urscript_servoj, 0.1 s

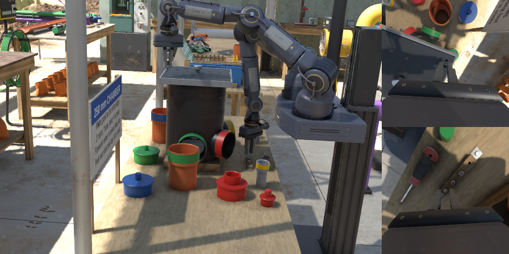R joints -37 80 -14 121 21 -10 -121, 276 -45 707, 0 0 -100, 72 70 0, 20. L joints -28 64 -53 31 26 96 107, 642 111 1107, 0 0 -100, 96 27 0, 9. Torso joints 562. Base. Camera 467 1897 1420, 4 -95 -30, -100 -5 4
servoj([-0.6525, 1.3904, -0.2362, 2.1105, 0.3617, -0.1675, -2.1052]) # right
rq_move(209) # right
servoj([-0.4884, 1.1229, -0.9275, 0.5426, 0.4551, 1.6769, 1.8690]) # left
rq_move(233) # left
set_torso([0.562])
set_base([0.000, 0.000, 0.0000])

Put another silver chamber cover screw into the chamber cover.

servoj([-0.6322, 1.4332, -0.2298, 2.0837, 0.3507, -0.1893, -2.1029]) # right
rq_move(255) # left
set_base([0.000, 0.000, 0.0004])
